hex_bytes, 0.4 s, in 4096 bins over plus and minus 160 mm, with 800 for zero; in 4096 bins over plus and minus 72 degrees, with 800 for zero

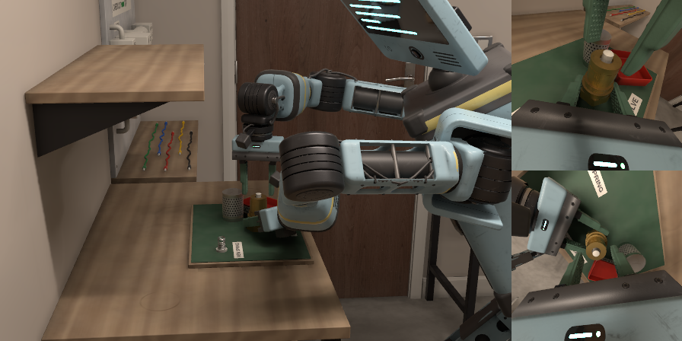R 5 465 1390, 0 100 -1, -99 0 16, 50. L 7 539 1388, -54 38 75, 82 0 58, 49. Base. Camera 1423, 0 29 96, 100 0 0

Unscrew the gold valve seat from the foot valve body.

80D7F58D27FA8008168BC800800800800800800A42800800800
